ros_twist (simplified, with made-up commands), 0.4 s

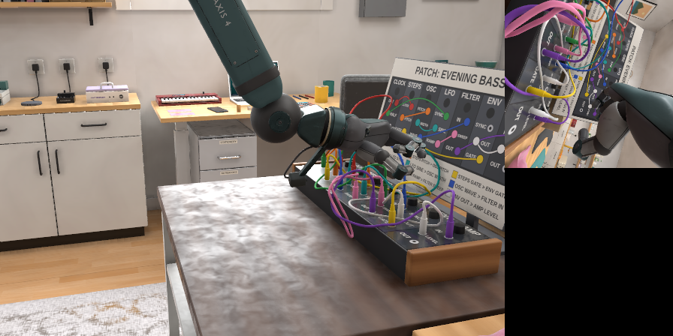R 655 -413 976, 31 -87 -39, 95 27 16, 30, tips 16 18 107, 16 82 107, 7 43 75. Camera -11 -821 1188, 61 75 -28, 77 -63 -1

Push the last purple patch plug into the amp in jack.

twist: {linear: {x: -0.013, y: 0.040, z: 0.038}, angular: {x: 0.10, y: -0.02, z: 0.00}}
gripper: {position: 0.027}
thumb: {thumb_x: 0.000, thumb_y: 0.000, thumb_z: 0.000}
index: {index_x: 0.002, index_y: -0.005, index_z: 0.000}
middle: {middle_x: 0.000, middle_y: 0.000, middle_z: 0.000}
